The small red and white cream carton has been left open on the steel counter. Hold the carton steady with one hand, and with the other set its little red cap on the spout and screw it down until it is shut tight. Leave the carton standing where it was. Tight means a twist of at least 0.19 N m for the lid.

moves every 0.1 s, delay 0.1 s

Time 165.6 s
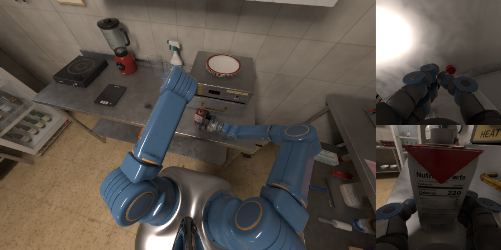C559 R523676362417520553554500584050t500462615i516535617m485535617e601607294 L478669394504599510541489591000t500509615i515493619m485493619e493573325

L501499501500498500500t500504500i500497501m500497501
L503499503499497500500t500511501i500486502m500486502
L506499505498495499500t500524503i500476500m500476500
L507499507497492499500t500523501
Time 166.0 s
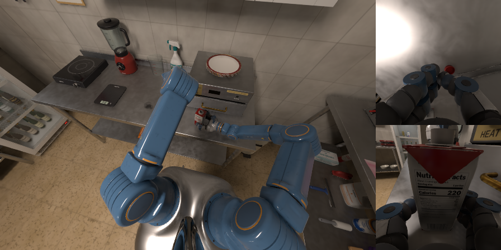C559 R523676362417520553554500584050t500462615i515535617m485535617e601607294 L479668394504599509539490592000t500511615i515492619m485492619e494574325

L508500508497491499500
L509501508497492500500i500488498m500487498
L509502507497492500500m500493499
L508502507497492499500
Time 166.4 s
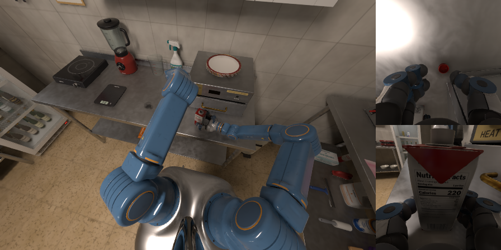C559 R523676362417520553554500584050t500462615i515535617m485535617e601607294 L483669398504600505527494596037t500532616i515472619m485472619e494579327

L507504507497492499500
L506506506497491500500
L506509505498492500500
L505510503498494500500
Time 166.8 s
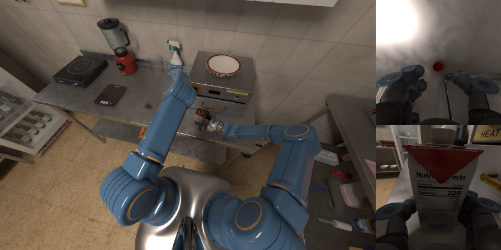C559 R523676362417520553554500584050t500462615i516535617m485535617e601607294 L486670401504600501514498599042t500533616i515468617m485468618e493586329

L503511502499496500500
L501511501
L500510500
L501510500
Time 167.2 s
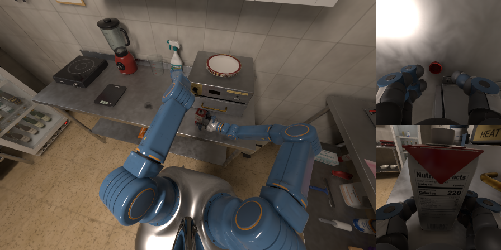C559 R523676362417520553554500584050t500462615i516535617m485535617e601607294 L487675402504600500508500600043t500534616i515468617m485468618e492592331

L501509500
L500508500
L500507500
L500506500
